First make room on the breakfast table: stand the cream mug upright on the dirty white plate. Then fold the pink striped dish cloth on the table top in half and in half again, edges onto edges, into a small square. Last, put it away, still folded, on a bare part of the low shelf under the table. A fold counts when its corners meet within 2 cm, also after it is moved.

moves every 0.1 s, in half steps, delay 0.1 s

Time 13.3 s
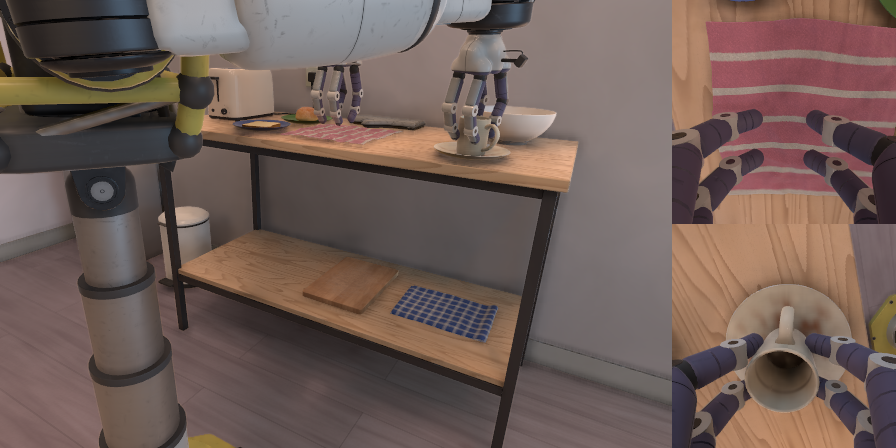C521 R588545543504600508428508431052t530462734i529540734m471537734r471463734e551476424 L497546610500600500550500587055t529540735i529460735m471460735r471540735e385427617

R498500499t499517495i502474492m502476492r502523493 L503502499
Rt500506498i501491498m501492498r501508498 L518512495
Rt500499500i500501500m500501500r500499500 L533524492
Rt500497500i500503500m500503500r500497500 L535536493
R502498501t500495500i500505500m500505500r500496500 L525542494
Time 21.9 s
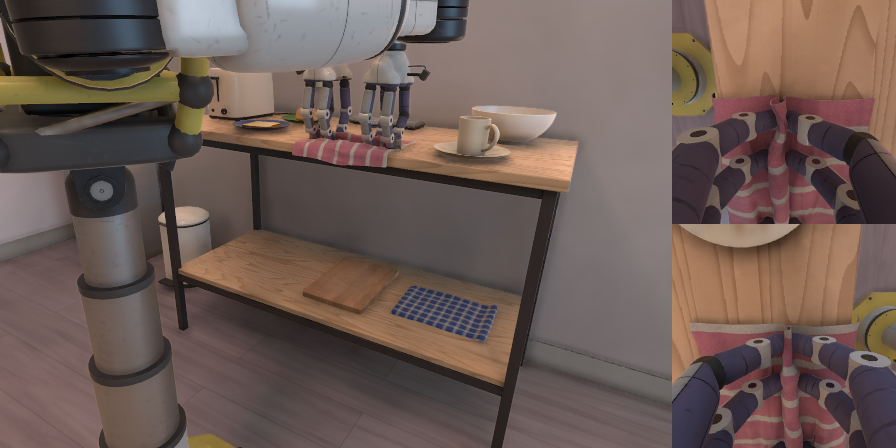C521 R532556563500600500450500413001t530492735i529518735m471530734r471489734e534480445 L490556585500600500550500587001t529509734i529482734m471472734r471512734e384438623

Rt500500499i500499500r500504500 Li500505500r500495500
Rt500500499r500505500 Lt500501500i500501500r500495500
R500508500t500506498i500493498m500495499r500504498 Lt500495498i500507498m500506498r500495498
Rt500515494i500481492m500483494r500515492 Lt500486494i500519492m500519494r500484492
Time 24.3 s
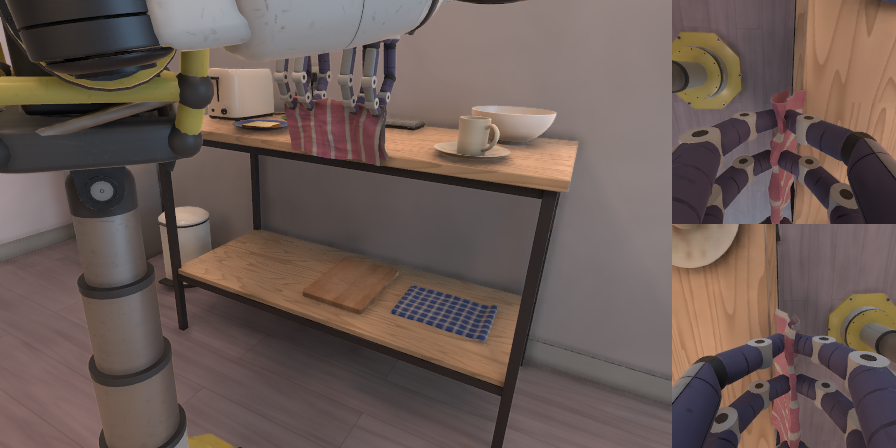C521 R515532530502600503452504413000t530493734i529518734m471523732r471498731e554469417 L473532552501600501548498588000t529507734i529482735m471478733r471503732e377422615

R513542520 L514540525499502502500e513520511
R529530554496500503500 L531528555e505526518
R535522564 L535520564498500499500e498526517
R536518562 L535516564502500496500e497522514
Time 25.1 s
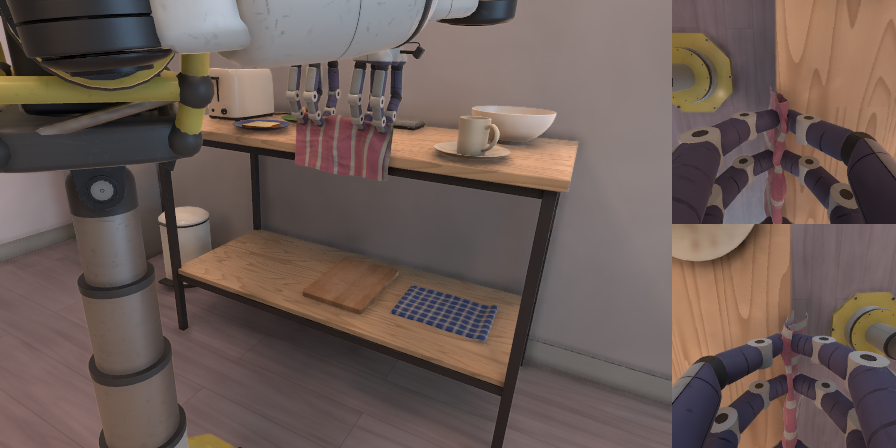C521 R525544548500600502452502412000t530493734i529518734m471523732r471498731e545475432 L483544571501600503549497587000t530507735i529482735m471478733r471503732e380430620

R534528562510502494500 L534528562507498495500e508516506
R530528557508502493500 L530528557507500495500e508514506
R532526553507500495500 L530524553506500496500e511514505
R529524550507500495500 L529522550506500496500
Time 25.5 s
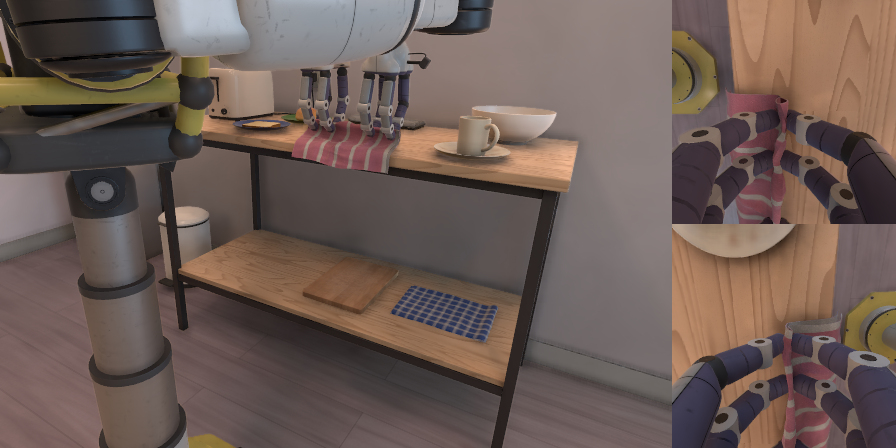C521 R532549561501600505452505413000t530493734i529518734m471523732r471498731e539478440 L490549584503600506548494587000t530507735i529482735m471478732r471503732e383434621

R528524547507500495500 L525522548
R524518545507500495500 L523520545504500496500
R521516539 L520516537
R514510522 L512508521
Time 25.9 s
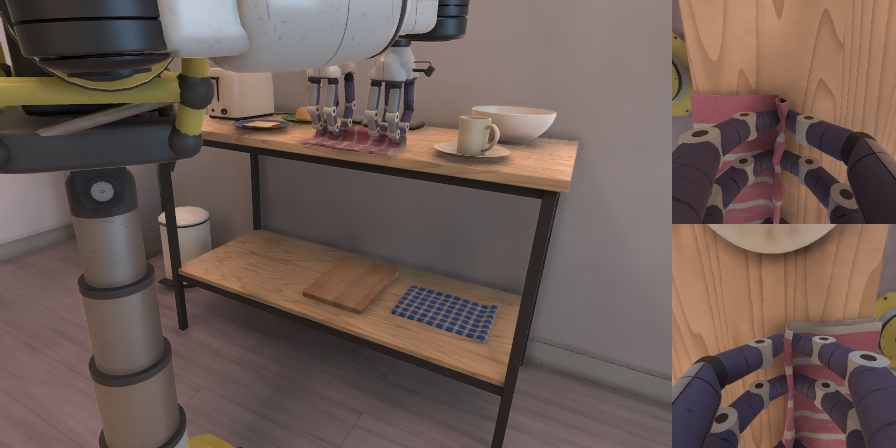C521 R537554570502600507452507413000t530493734i529518734m471523732r471498731e532480447 L496554593504600507548492587000t529507735i529482735m471478732r471503732e385436622

L505502507
hold
R500500500 L500500500503500499500
hold
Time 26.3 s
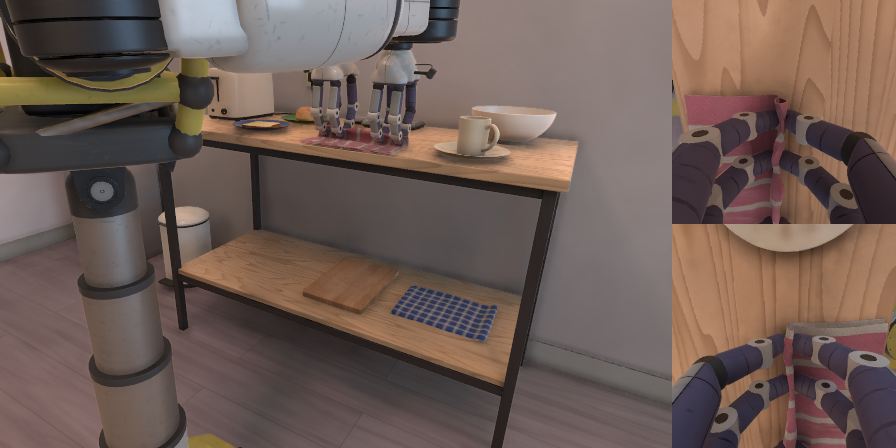C521 R538554572503600509452509413000t530493734i529518734m471523732r471498731e532480447 L497554595505600508548490587000t530507735i529482735m471478732r471503732e385436622

hold
R502500501503500499500
R502500501
R503502499
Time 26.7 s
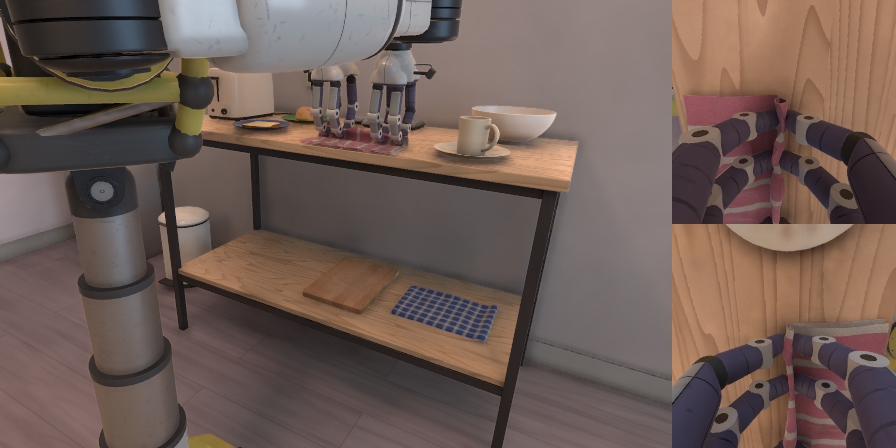C521 R539554572504599510452511413000t530493734i529518734m471523732r471498731e533480447 L497554595505599509548490587000t530507735i529482735m471478732r471503732e385436622

hold
hold
hold
R501498503t500519490i500470486m500477491r500519489 Lt500481490i500530486m500524490r500479488
R503496504t500498496i500490494m500493497r500497498 L503498504t500502496i500509493m500508496r500501496
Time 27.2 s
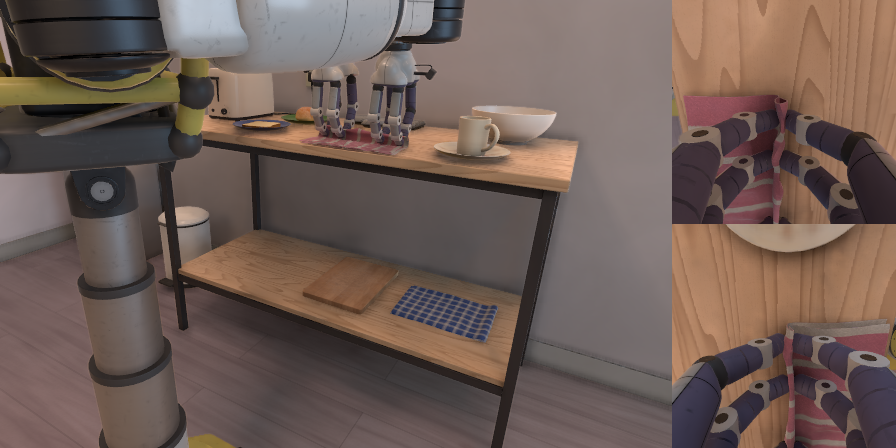C521 R539555572504599510452511413000t530493734i529518734m471523732r471498731e533481447 L497554595505599509548490587000t530507735i529482735m471478732r471503732e385436622

R502494505t500479499i500514499m500511501r500471503 L502496505t500521499i500486499m500489501r500527502
R502496505t500471501i500523501m500518503r500464504 L502496505t500530501i500477501m500481503r500535503
R502496505t500470502i500527503m500520504r500465504 L503496504t500531502i500473503m500477504r500536504
R504496506t500484501i500515501m500511502r500482501 L505496507501500498500t500516501i500485502m500488502r500518502
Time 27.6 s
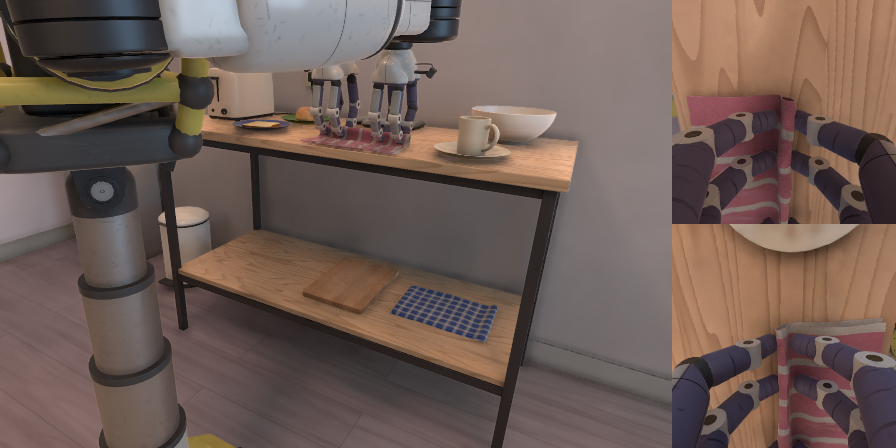C521 R539554573504599510452510413036t530470734i529532734m471534734r471470734e531480448 L497554596505599509548490587037t529531734i529468734m471467734r471530734e385436622

R509494518504500496500i500505500r500494500 L512496517506500496500t500504500i500495500r500506500e500500500
R515492528511502492500 L515494528512500493500e501496498
R513480524512502490500 L514480522514500494500e498488495
R507466512511500492500 L505464512512500495500e490480493
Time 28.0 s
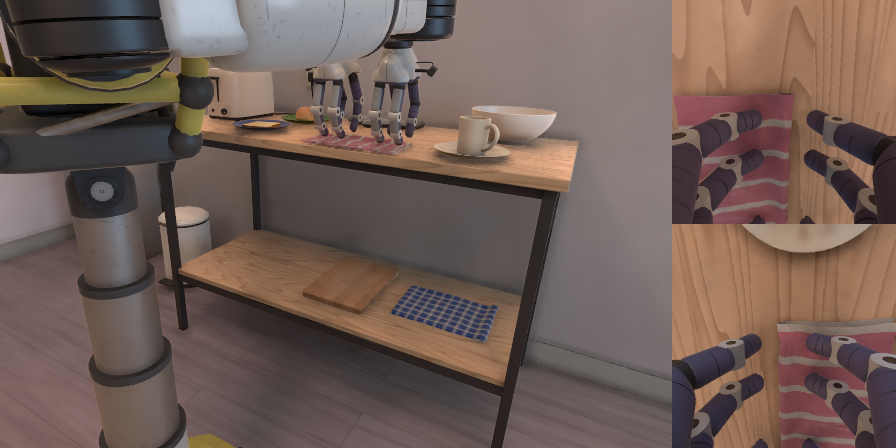C521 R542552578507599514452516414056t530459735i529541734m471541735r471459734e531479448 L500553601508599514548484586055t529541735i529460734m471459735r471541735e385435621

R497456496 L497456496506500496500
R492462485 L492462485
R495480488502500501500 L493480488
R498494495 L498494495
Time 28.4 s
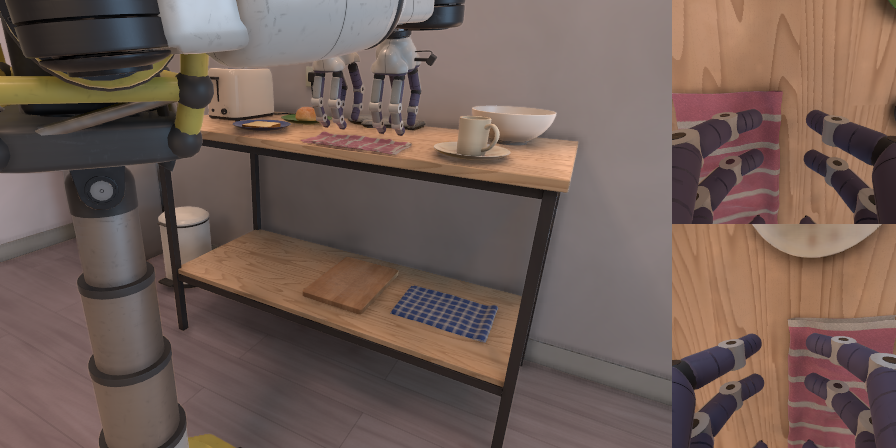C521 R541544577511598518453521414056t530459735i529541734m471541735r471459734e534475444 L499544600511598518547479586055t529540735i529460734m471459735r471541735e382431620

hold
hold
hold
hold
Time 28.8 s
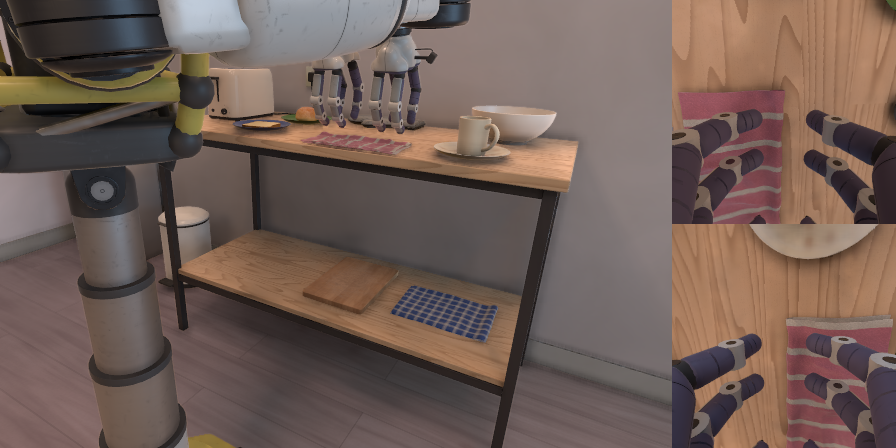C521 R541544577510598518453521414056t530459735i529541734m471541735r471459734e534475444 L499544599510598518547479586055t529540735i529460734m471459735r471541735e383431620

R500498500
R498498499
hold
hold
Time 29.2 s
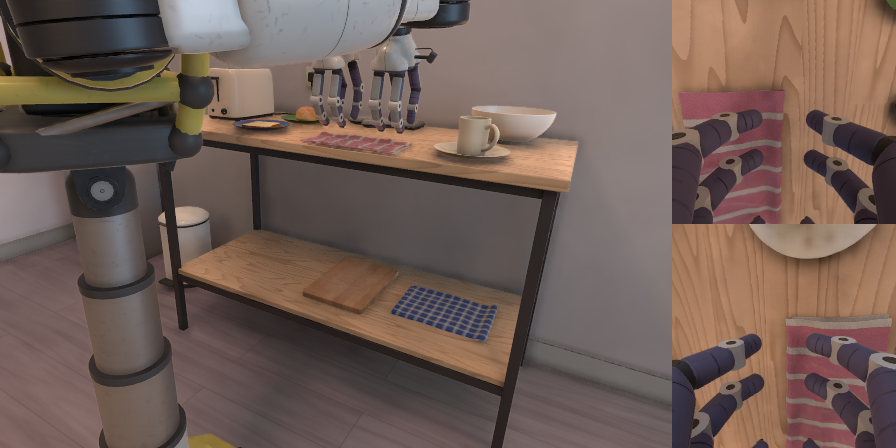C521 R541544576510598518452521414056t530459735i529541734m471541735r471459734e534475444 L499544599510598518547479586055t529540735i529460734m471459735r471541735e383431620

hold
R501494480 L501498498499508502500
R502486456 L503498495498516504500
R503476430 L504498491496524504500
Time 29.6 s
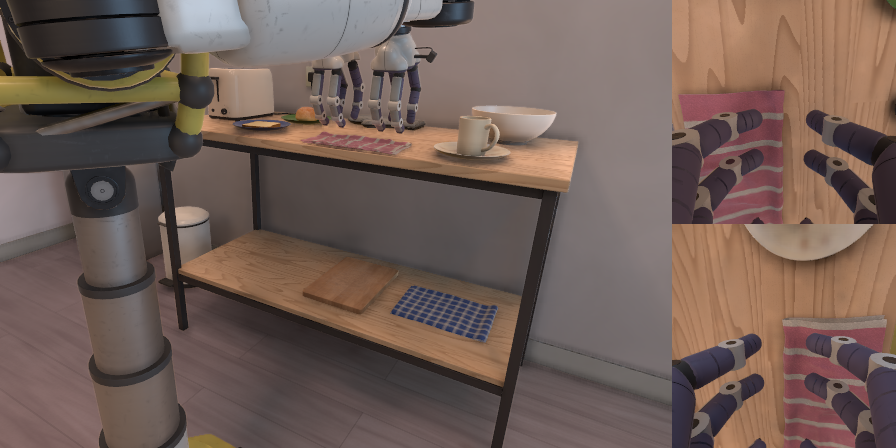C521 R541542572511598518453521415056t530459735i529541734m471541735r471459734e538474440 L500544599510598517552481583055t529540735i529460734m471459735r471541735e383431620

R501472416 L505498489495530506500
R502470405 L506498492495534506500e505516507
R502472401 L507496490495534506500e508516506
R503478399493500505500 L507498490494534508500e512514504
